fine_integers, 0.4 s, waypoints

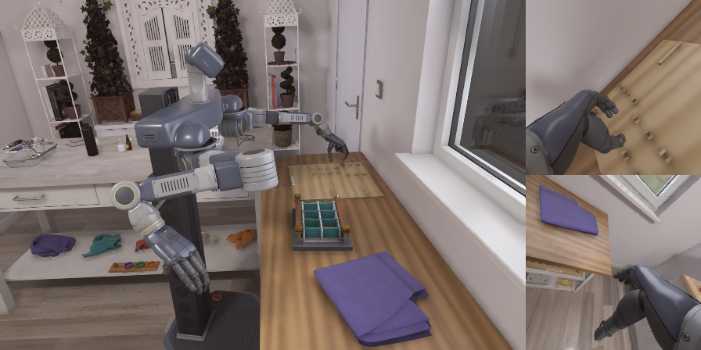R 140 -525 203, 0 0 -100, 96 -27 0, 96, tips 15 -12 123, 21 106 124, 4 106 125, -13 107 122, -28 104 102. L 515 591 82, 1 -1 -100, -100 2 -1, 41, tips 15 -19 125, 23 -75 126, 6 -74 125, -10 -40 66, -22 -40 59. Base. Camera 474 -1163 755, -18 90 -40, 98 18 -5
13988,-52529,20268,-24995,-19032,-26,9600,1496,-1205,12306,2111,10566,12424,395,10634,12532,-1254,10670,12162,-2814,10437,10222,51516,59139,8237,21980,-22436,203,4064,1545,-1875,12469,2339,-7456,12562,601,-7422,12527,-979,-4046,6624,-2167,-3953,5940,0,0,0

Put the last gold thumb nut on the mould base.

13976,-52536,20243,-24988,-19017,-34,9600,1492,-1200,12307,2112,10562,12425,393,10631,12533,-1256,10666,12164,-2816,10434,10224,53700,67114,6552,26520,-16797,86,4140,1539,-1887,12470,2336,-7462,12559,604,-7396,12530,-980,-4047,6635,-2148,-3955,5945,-2,4,-1
